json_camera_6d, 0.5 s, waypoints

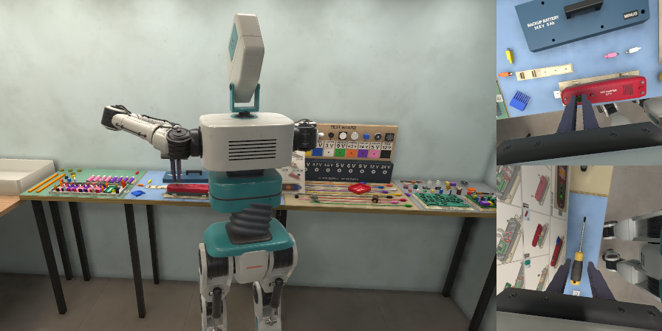R -10 77 1550, -2 94 35, -7 35 -93, 42. L -356 72 1555, -2 93 36, 100 4 -3, 12. Base. Camera 712, 2 -93 -35
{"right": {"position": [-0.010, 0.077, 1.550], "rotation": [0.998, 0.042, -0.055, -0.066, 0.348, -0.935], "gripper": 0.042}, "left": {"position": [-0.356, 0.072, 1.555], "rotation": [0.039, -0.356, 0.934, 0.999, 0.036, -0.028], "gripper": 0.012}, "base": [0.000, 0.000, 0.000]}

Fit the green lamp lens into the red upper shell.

{"right": {"position": [-0.010, 0.078, 1.550], "rotation": [0.998, 0.042, -0.055, -0.066, 0.348, -0.935], "gripper": 0.042}, "left": {"position": [-0.357, 0.086, 1.561], "rotation": [0.031, -0.357, 0.934, 0.999, 0.033, -0.020], "gripper": 0.000}, "base": [0.000, 0.000, 0.000]}
